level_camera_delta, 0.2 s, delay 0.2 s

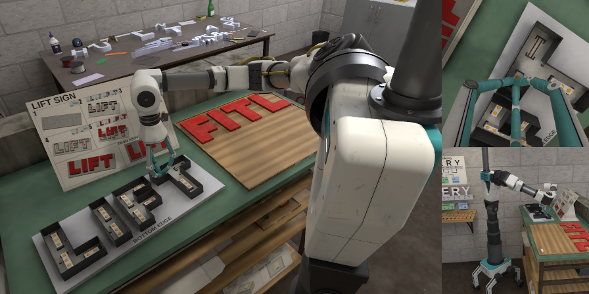R -218 651 722, -1 100 0, 67 1 -75, 0, tips 0 -8 200, 2 1 198, -6 4 198. Base. Camera 1549, -2 60 80, 100 3 0

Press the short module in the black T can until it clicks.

R502502501500500499500t500511496i492496497m508494497 B500500500
